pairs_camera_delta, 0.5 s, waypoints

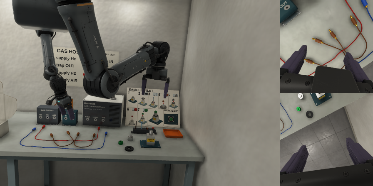R 69 2 964, -10 95 30, 97 15 -16, 94. L -442 136 1241, 13 90 41, 73 19 -65, 94. Base. Camera 1373, 8 -97 -21

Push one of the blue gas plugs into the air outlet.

R: position x=+0 y=+0 z=+0 | L: position x=-127 y=-29 z=+0 rotation rx=+7.6 ry=-33.9 rz=-8.7 | base forward=+0 left=+0 turn_left=+0.0
